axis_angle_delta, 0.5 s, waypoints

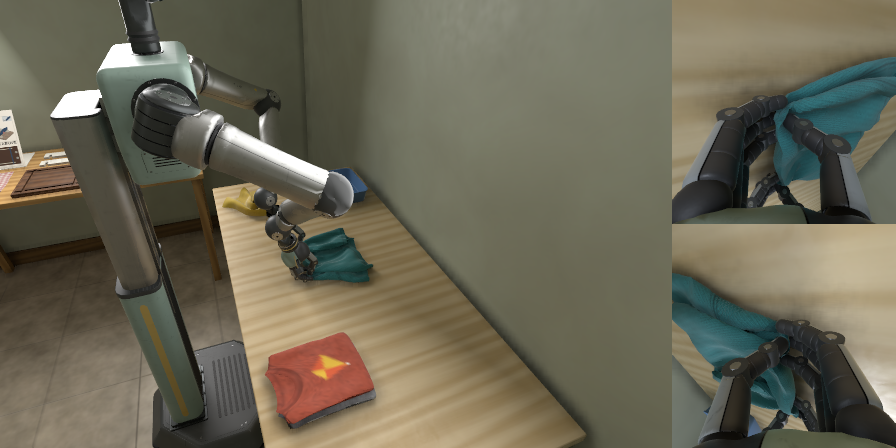R 380 -83 28, 38 6 -92, -93 2 -37, 0, tips 0 -4 143, 23 1 144, 0 13 148, -23 0 144. L 380 66 27, 38 -7 -92, 93 3 38, 3, tips 0 7 142, 23 -6 144, 0 -14 147, -23 -7 144. Base. Camera 131 -1022 897, 28 77 -57, 94 -34 0

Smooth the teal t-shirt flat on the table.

right position: 0.1 0.0 0.0; rotation: 0.91 0.10 0.40 0.1; thumb: 0.0 0.8 -0.4; index: 0.0 0.0 0.0; middle: 0.0 -1.2 -0.4; ring: 0.0 0.0 0.0
left position: 0.0 0.0 0.0; rotation: -0.84 0.29 -0.46 0.1; gripper: 0.0; thumb: 0.0 -0.6 -0.3; index: 0.0 0.0 0.0; middle: 0.0 0.8 -0.2; ring: 0.0 0.1 -0.1
base: 0.0 0.0 0.0
